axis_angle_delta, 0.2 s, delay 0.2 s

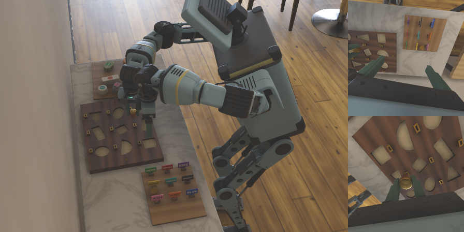R 533 81 130, 1 -1 -100, 99 -17 1, 31. L 469 332 305, 0 0 -100, 0 100 0, 110. Base. Camera 479 1524 1441, -6 -73 -68, -100 8 1

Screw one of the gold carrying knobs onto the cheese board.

right position: 1.8 -3.6 -0.2; rotation: -0.01 0.01 1.00 20.8; gripper: 2.1
left position: -0.4 2.2 -4.4; rotation: 0.01 0.03 1.00 18.7; gripper: 9.1
base: 0.0 0.0 0.0
